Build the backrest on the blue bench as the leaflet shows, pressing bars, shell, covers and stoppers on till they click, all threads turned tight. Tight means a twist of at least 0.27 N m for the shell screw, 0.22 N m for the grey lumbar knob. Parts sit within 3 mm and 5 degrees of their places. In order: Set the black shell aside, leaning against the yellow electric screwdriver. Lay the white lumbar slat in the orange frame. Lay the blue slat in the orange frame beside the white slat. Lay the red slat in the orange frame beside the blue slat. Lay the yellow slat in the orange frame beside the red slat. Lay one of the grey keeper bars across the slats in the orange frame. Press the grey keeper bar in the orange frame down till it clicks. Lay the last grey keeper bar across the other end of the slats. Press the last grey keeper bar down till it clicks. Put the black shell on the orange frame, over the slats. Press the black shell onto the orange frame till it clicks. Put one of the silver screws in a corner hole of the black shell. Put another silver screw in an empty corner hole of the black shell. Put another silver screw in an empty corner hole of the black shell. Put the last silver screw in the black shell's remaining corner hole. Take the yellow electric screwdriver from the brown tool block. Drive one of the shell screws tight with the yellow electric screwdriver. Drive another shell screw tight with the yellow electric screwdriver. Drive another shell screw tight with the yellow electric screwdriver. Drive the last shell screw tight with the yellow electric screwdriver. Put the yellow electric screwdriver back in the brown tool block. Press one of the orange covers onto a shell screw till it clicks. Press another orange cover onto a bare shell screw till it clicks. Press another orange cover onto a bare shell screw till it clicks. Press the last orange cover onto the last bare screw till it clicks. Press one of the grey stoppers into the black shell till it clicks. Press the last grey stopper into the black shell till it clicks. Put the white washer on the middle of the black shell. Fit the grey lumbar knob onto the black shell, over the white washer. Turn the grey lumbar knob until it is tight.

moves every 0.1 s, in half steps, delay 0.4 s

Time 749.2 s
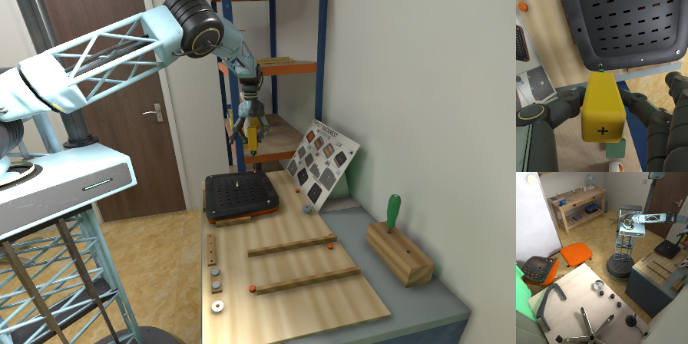C525 R489589535498600501400497507035t500469675i530595676m500527677r470595676e462482429

hold
hold
hold
R499510498
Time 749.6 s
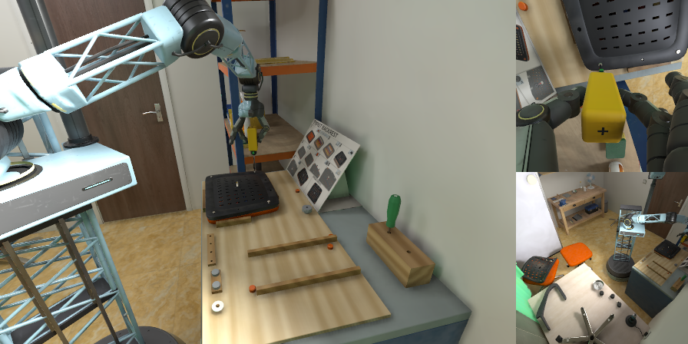C525 R489590535498600501400498507035t500469675i530595676m500527677r470595676e462482430

hold
hold
hold
hold
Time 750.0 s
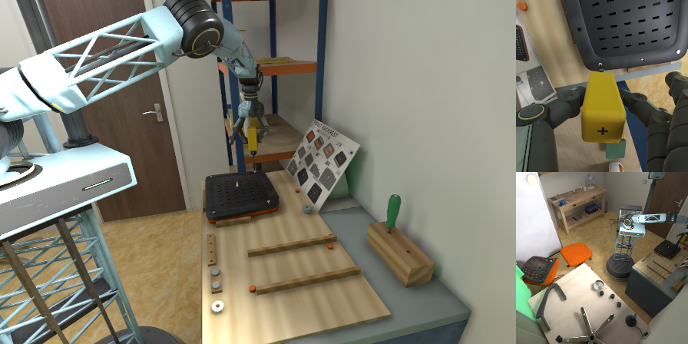C525 R489590535498600501400498507035t500469675i530595676m500527677r470595676e462482430

hold
hold
hold
R499510498
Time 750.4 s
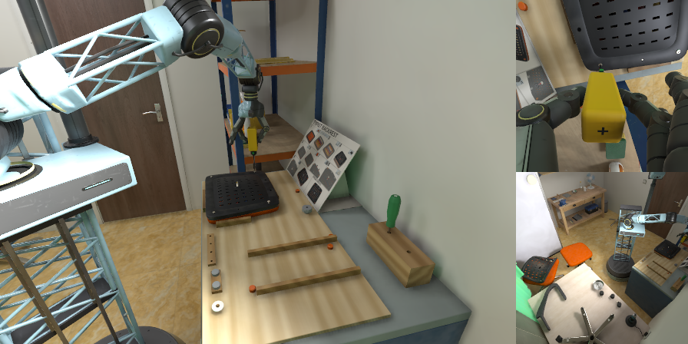C525 R489590535498600501400498507035t500469675i530595676m500527677r470595676e462482429

hold
hold
hold
hold
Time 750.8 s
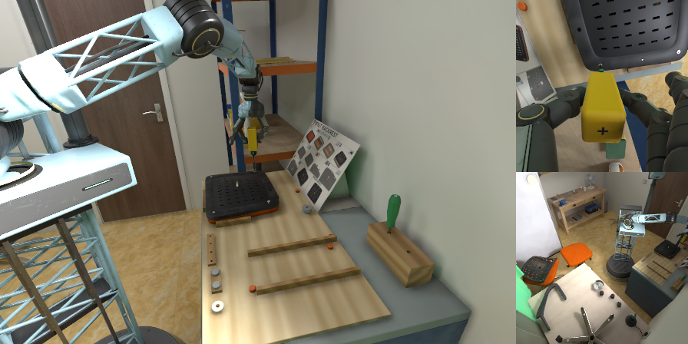C525 R489590535498600501400498507035t500469675i530595676m500527677r470595676e462482429

hold
R500508500
hold
hold
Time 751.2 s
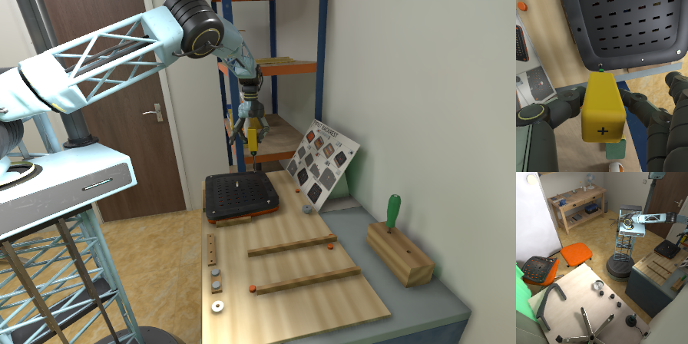C525 R489590535498600501400498507035t500469675i530595676m500527677r470595676e462482429

R499508498
hold
hold
hold
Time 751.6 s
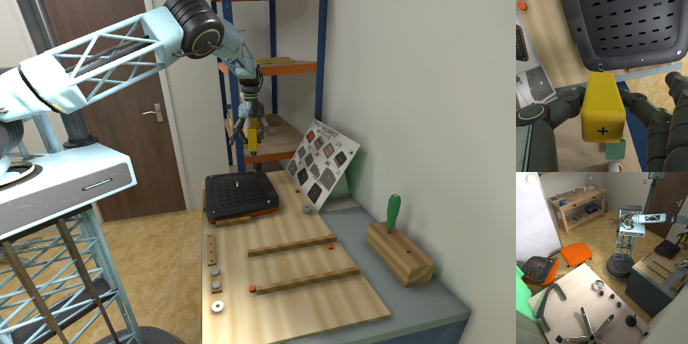C525 R489590535498600501400497507035t500469675i530595676m500527677r470595676e462483430

R499510498
hold
hold
hold
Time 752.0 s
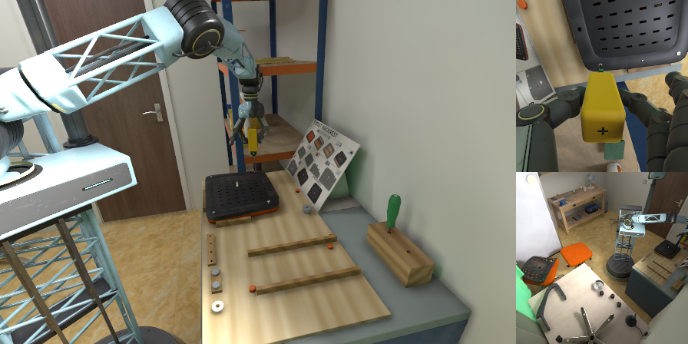C525 R489590535498600501400498505035t500469675i530595676m500527677r470595676e462483429

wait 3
R500508500
hold
hold
R500504500500498500500
R500498500500490500500
R500492500
R499484498
R499474498
R500466493
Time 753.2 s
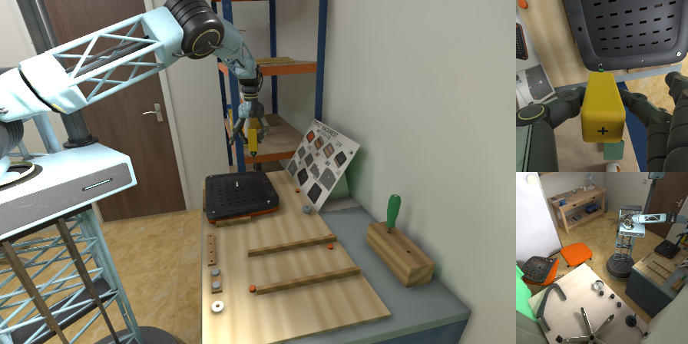C525 R489590535498600501400498504035t500469675i530595676m500527677r470595676e462483430

R505476469
R513492439
R517498408500502500500
R519496391500504500500
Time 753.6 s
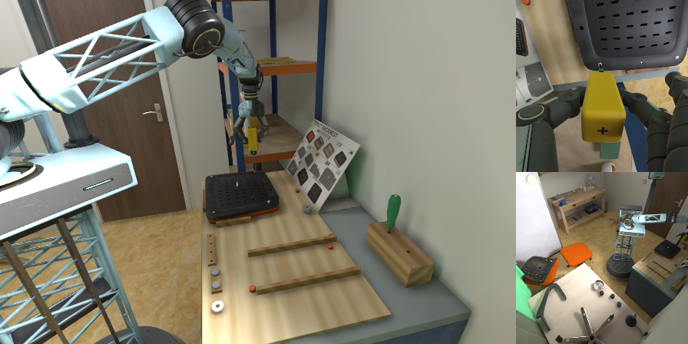C525 R489589535497600501400497500035t500469675i530595676m500527677r470595676e462482429

R519494384
R521496383499504503500e517464404
R523496382499504503500e514468403
R524496381498504501500e509468406
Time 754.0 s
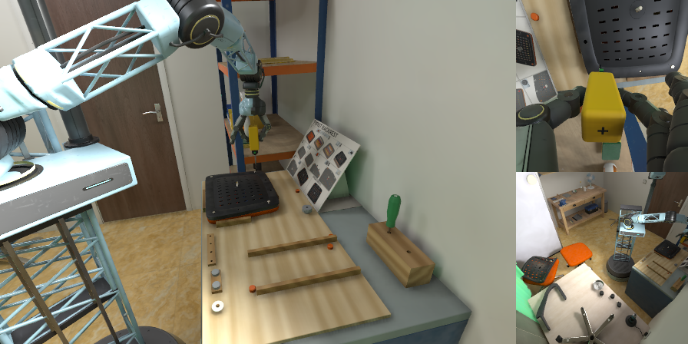C525 R491586527498600501400498501035t500469675i530595676m500527677r470595676e463475420

R523494382498504501500
R521496383
R520498386499504503500
R520498393
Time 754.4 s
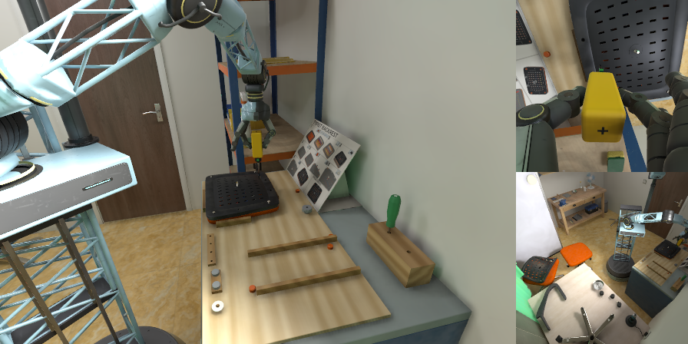C525 R495586501498600502400498504035t500469675i530595676m500527677r470595676e466467400

R516508414
R512518437
R507516468
hold
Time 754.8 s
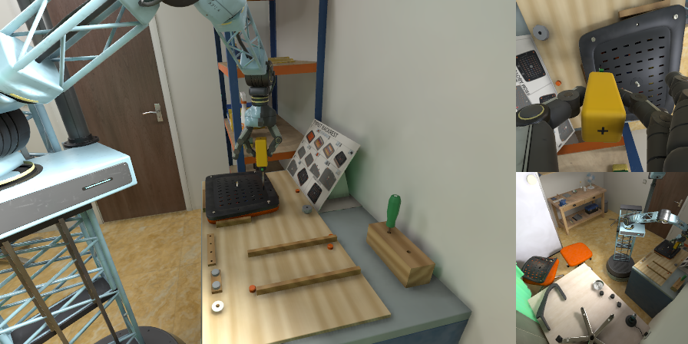C525 R498585480498600501400498506035t500469675i530595676m500527677r470595676e465460382

hold
hold
hold
R504496502499498498500
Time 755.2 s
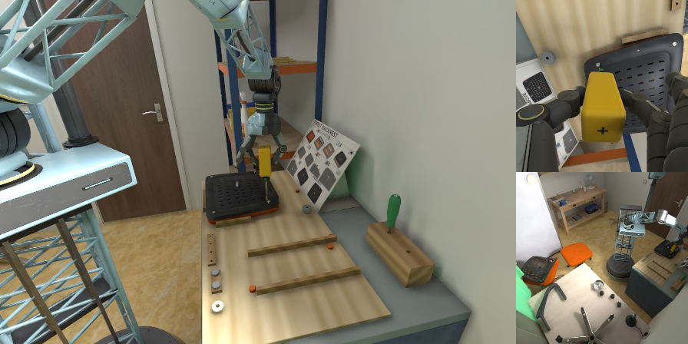C525 R501588464497600501400497507035t500469675i530595676m500527677r470595676e465458372

R507496503
R507498503499498498500
R503502501
R498504501
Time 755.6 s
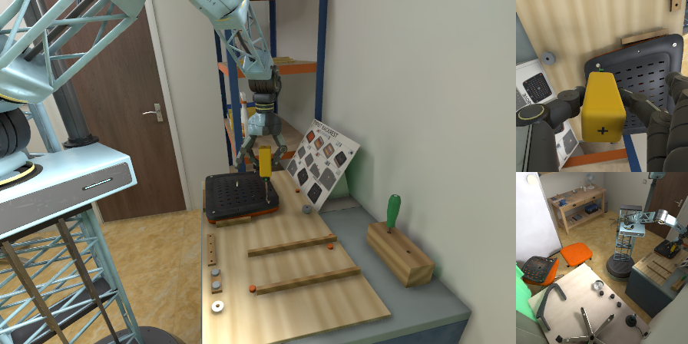C525 R501588464497600501400497507035t500469675i530595676m500527677r470595676e465458372

R497504499
R499504498
R499506498
R499508498
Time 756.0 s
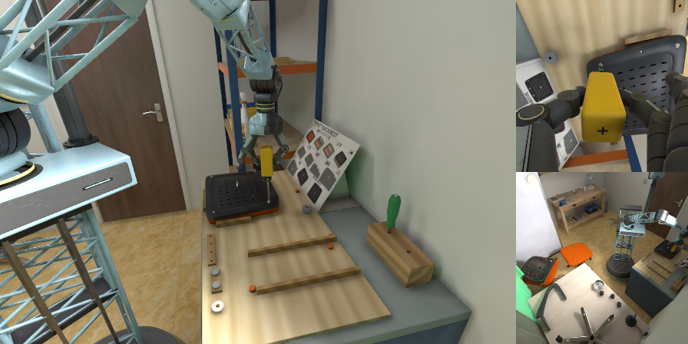C525 R503588464498600500400498506035t500469675i530595676m500527677r470595676e465459373

R499510498
hold
R499510498
hold
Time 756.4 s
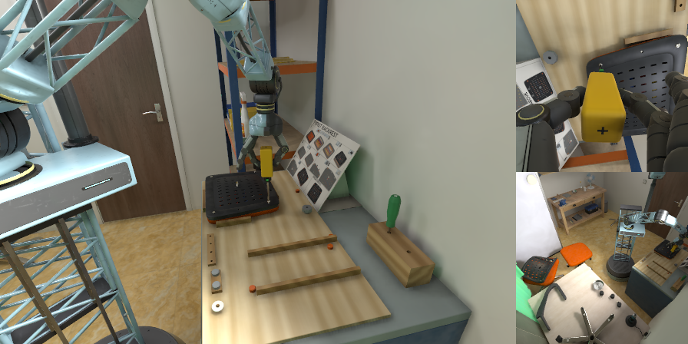C525 R503589464498600501400498506035t500469675i530595676m500527677r470595676e465459373

hold
hold
hold
hold
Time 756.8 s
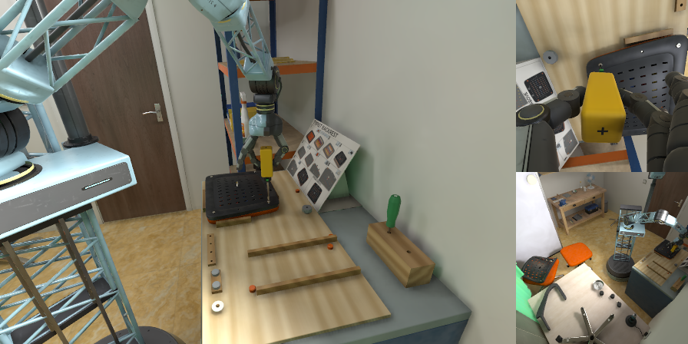C525 R503589464498600501400498506035t500469675i530595676m500527677r470595676e465459374

hold
hold
hold
hold
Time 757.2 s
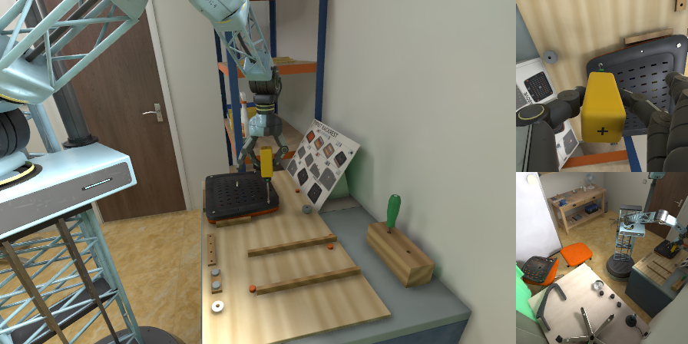C525 R503589464498600501400498506035t500469675i530595676m500527677r470595676e465459374

R499510498
hold
hold
hold
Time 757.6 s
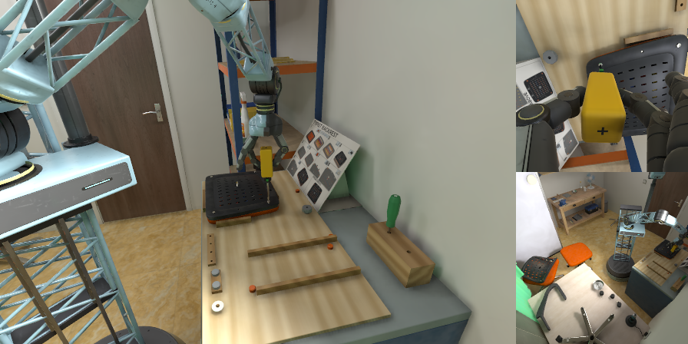C525 R503589464498600501400498506035t500469675i530595676m500527677r470595676e465459374

hold
hold
hold
R501508497
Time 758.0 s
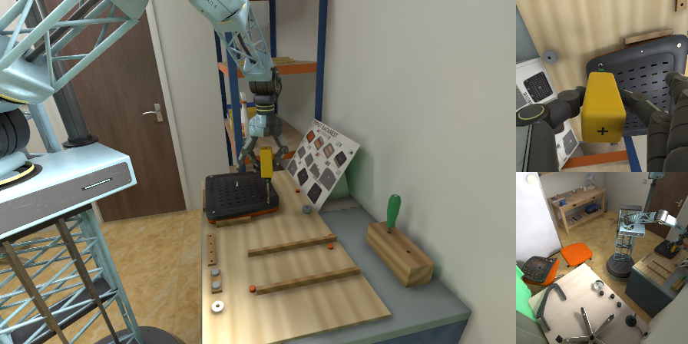C525 R502589464498600501400498506035t500469675i530595676m500527677r470595676e466459374

hold
R499508498
R499508498
R499510498
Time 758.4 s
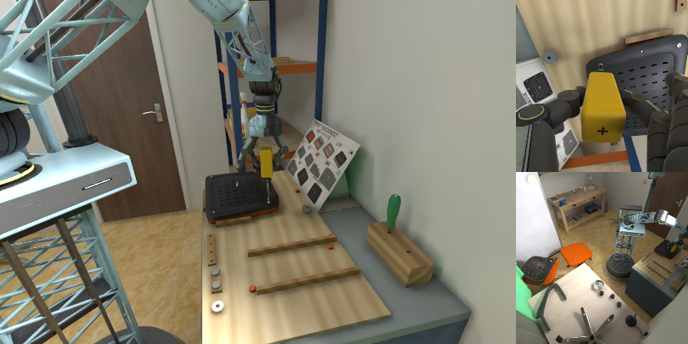C525 R502590464498600501400498506035t500469675i530595676m500527677r470595676e466459374

hold
R499508498
hold
hold
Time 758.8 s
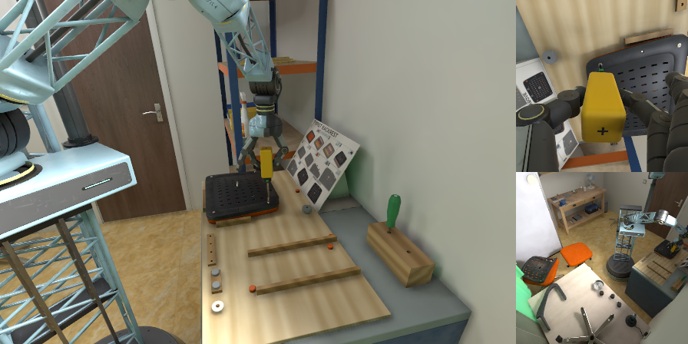C525 R503590464498600501400498506035t500469675i530595676m500527677r470595676e466460374

hold
R501508497
R501510497
hold
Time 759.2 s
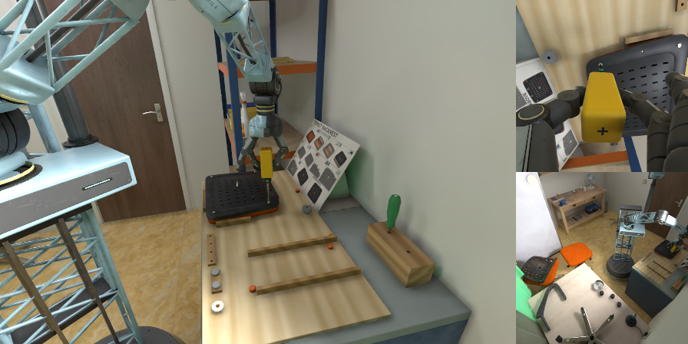C525 R503590464498600501400498506035t500469675i530595676m500527677r470595676e466460374

R499508498
hold
R499508498
hold
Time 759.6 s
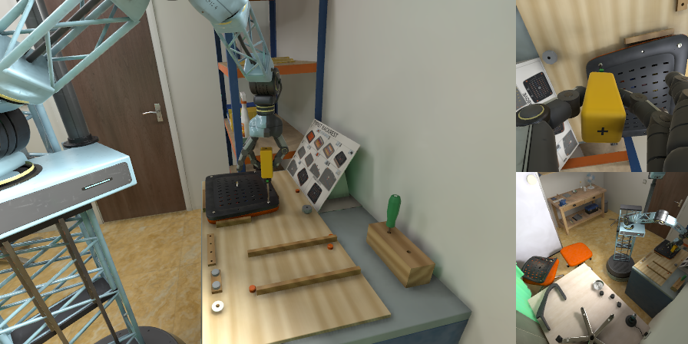C525 R503590464498600501400498506035t500469675i530595676m500527677r470595676e466460374

hold
hold
R499510498
hold
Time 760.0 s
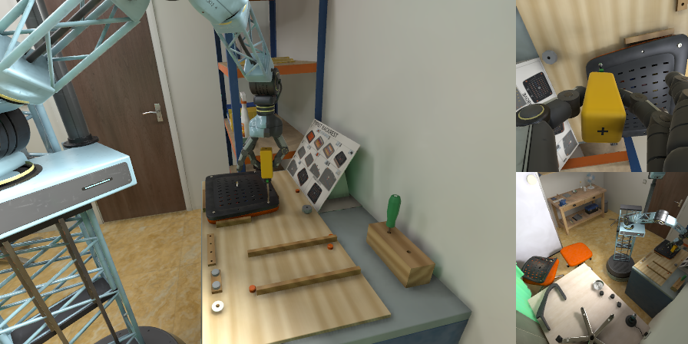C525 R503590465498600501400498506035t500469675i530595676m500527677r470595676e466460374

R501508497
R501508497
hold
hold
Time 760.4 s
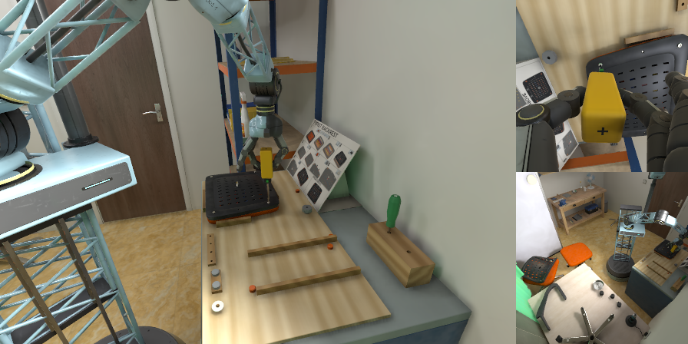C525 R503590465498600501400498506035t500469675i530595676m500527677r470595676e466460374

hold
hold
hold
hold
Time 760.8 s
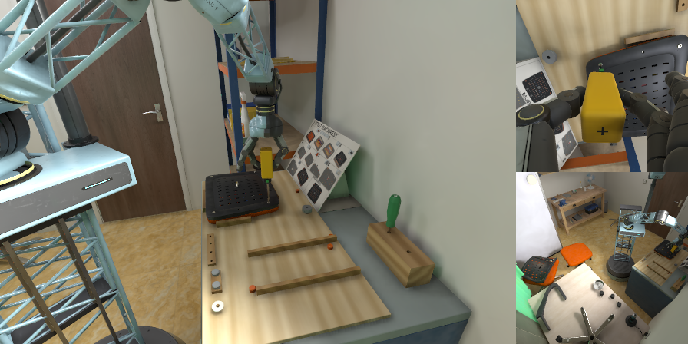C525 R503590465498600501400498505035t500469675i530595676m500527677r470595676e466460374

hold
hold
R499510498
hold
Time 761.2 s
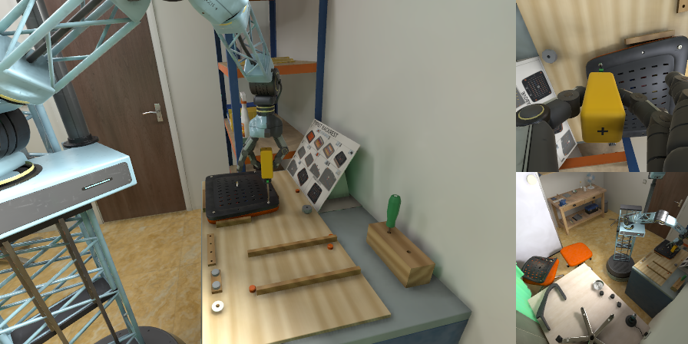C525 R503590465498600500400498504035t500469675i530595676m500527677r470595676e466460374

hold
R501508497
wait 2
R501504497500498500500
R501498497500490500500
R501492497
R499484498t500531488i500499500m500450472
R498474501
R501466497
R515472486500504500500
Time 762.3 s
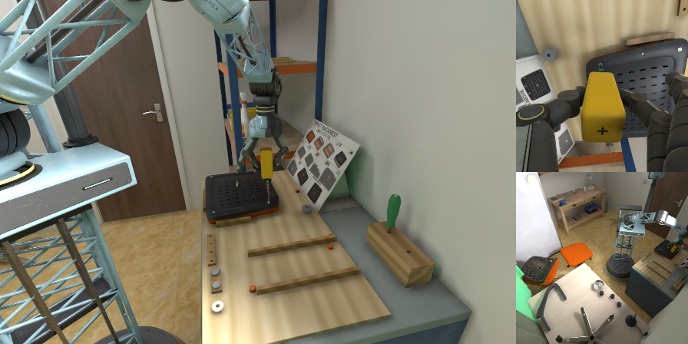C525 R503590464498600500400498499035t500469675i530595676m500527677r470595676e466460373

R532480472500510500500
R554488454500518500500
R569492440500524500500
R580496431500528500500
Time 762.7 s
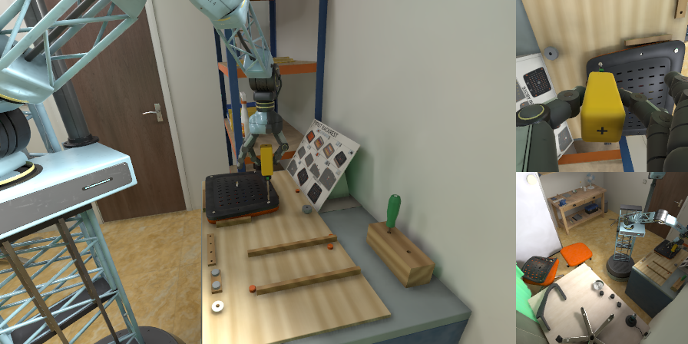C525 R503586464498600500400498499035t500469675i530594676m500527677r470595676e465458373

R584498429500532500500
R583500428499536498500e508518467
R581500429499538498500e509518472
R581500429499540498500
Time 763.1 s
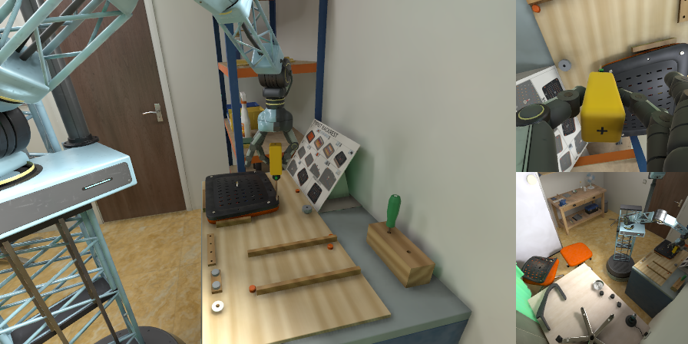C525 R512584456498600501401498510035t500469675i530594676m500527677r470595676e464458368

R582496430499540498500
R582496430499540498500
R582498430500542500500
R582500430500542500500
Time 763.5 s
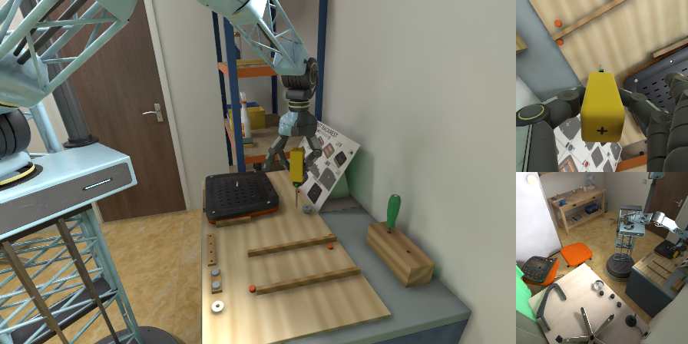C525 R529584441498600501406498534035t500469675i530594676m500527677r470595676e466461361

R582500430499542498500
R580498431499542498500
R579498430499542498500
R582498430501540497500e520542490
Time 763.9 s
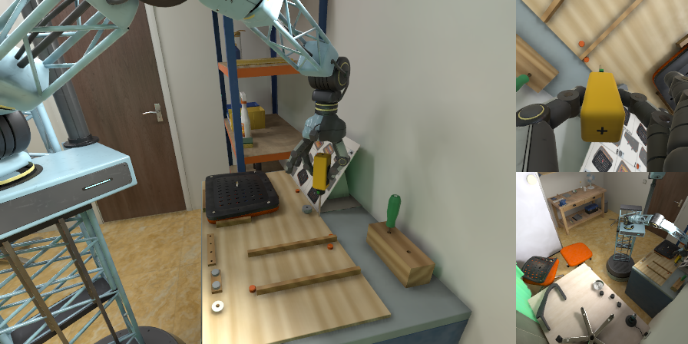C525 R545584427498600501420498559035t500469675i530594676m500527677r470595676e468465358

R581498429499538498500
R583498428499536498500
R582498430499534498500
R578500432499532498500
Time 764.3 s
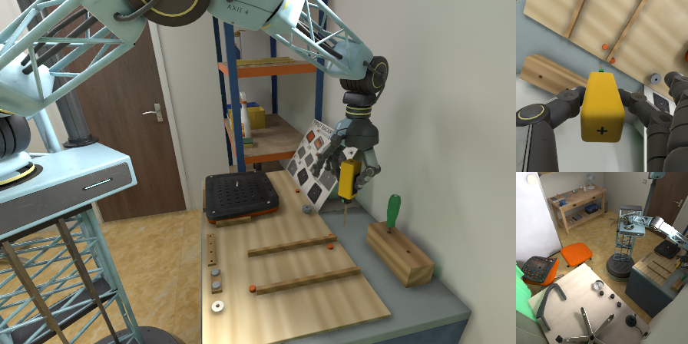C525 R562584412498600501441498581035t500469675i530594676m500527677r470595676e471471356

R576498436499528498500
R566498442499522498500
R552498455499516498500
R530498475499508498500
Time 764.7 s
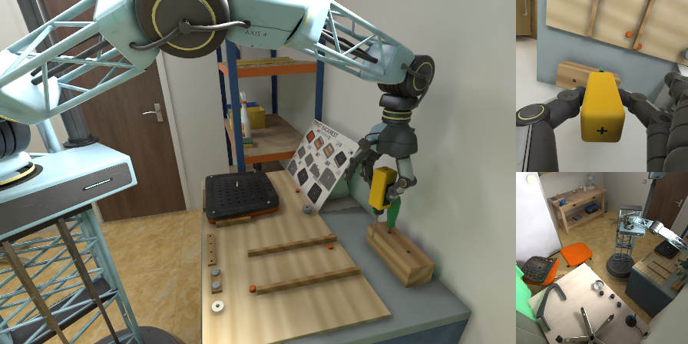C525 R578584397499600502464498593035t500469675i530594676m500527677r470595676e476482356

R511498491499504498500
hold
hold
hold
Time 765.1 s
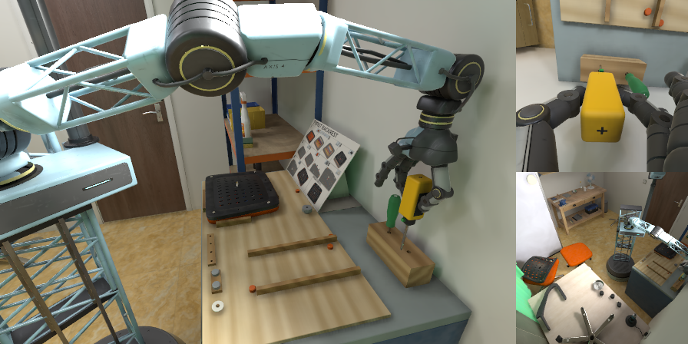C525 R592584385499600502480497598035t500469675i530594676m500527677r470595676e481497361

hold
R502496503501496497500
R505496509501494495500
R503502510
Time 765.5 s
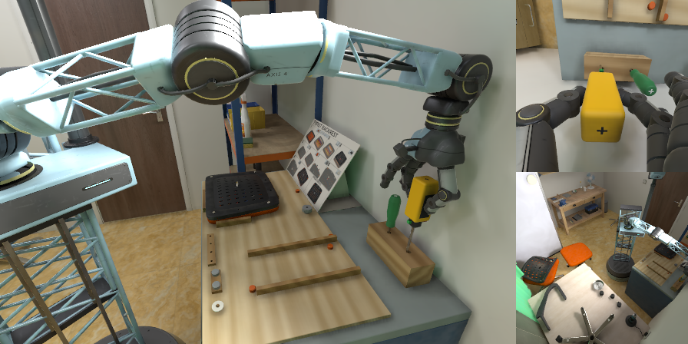C525 R593584384499600502482498598035t500469675i530594676m500527677r470595676e481499362

R501508506
R501514502
R500512500
R497506499
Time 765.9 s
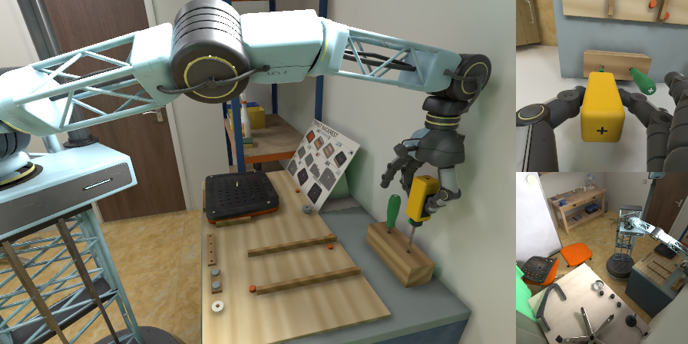C525 R594584385501600502479498598035t500469675i530594676m500527677r470595676e481498362

R497500499
hold
hold
R500522500
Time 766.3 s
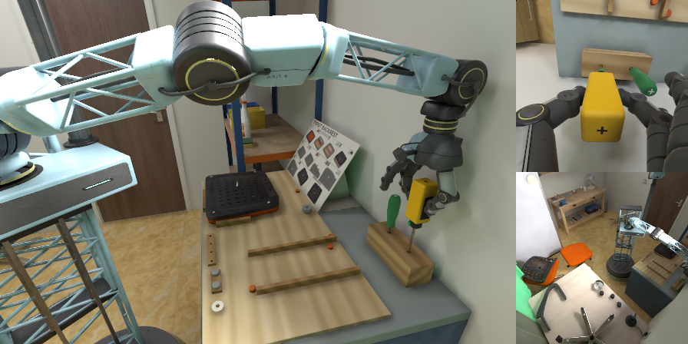C525 R595587386502600502479498598035t500469675i530594676m500527677r470595676e481499362

R500544500
R500560500
R500552500
R497538499
